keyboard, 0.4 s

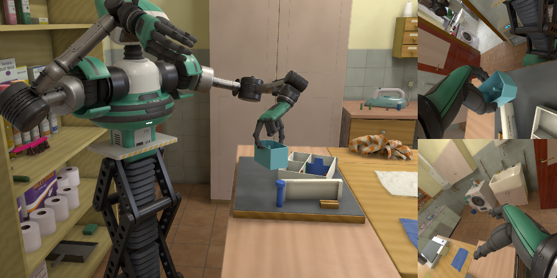R -43 44 901, 92 40 -2, -5 8 -100, 96, tips 15 -12 123, 21 106 124, 4 106 125, -13 107 122, -28 104 102. L 201 385 1218, 9 98 -20, 92 0 38, 61, tips 15 -10 124, 24 -86 125, 6 -86 125, -10 -43 56, -22 -41 51. Base. Camera 596, 0 29 96, 100 1 0

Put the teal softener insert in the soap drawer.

L> d18 w26 q17 x15
